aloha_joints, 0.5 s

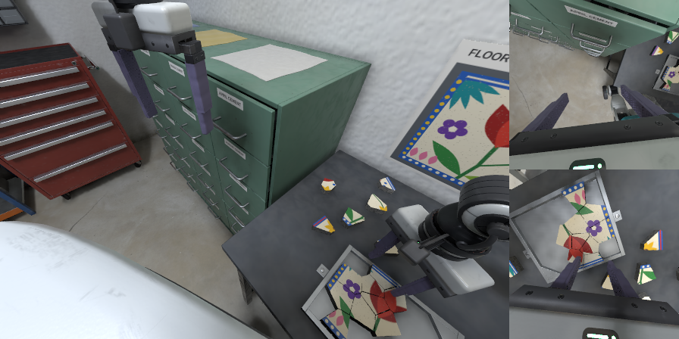R joints 82 49 -89 122 -98 88 -53, 372 -181 53, 0 0 -100, 81 59 0, 65. L joints -16 131 36 107 131 -91 36, 374 302 312, 0 0 -100, 0 -100 0, 128. Torso joints 331. Base. Camera 143 33 501, 63 29 -72, 41 -91 0
[-0.277, 2.282, 0.630, 1.874, 2.294, -1.582, 0.635, 1.00, 1.424, 0.854, -1.559, 2.131, -1.709, 1.542, -0.919, 0.51, 0.331, 0.000, 0.000, 0.000]

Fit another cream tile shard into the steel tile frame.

[-0.277, 2.281, 0.629, 1.875, 2.293, -1.581, 0.635, 1.00, 1.433, 0.708, -1.536, 1.935, -1.699, 1.593, -0.199, 0.51, 0.331, 0.000, 0.000, 0.000]
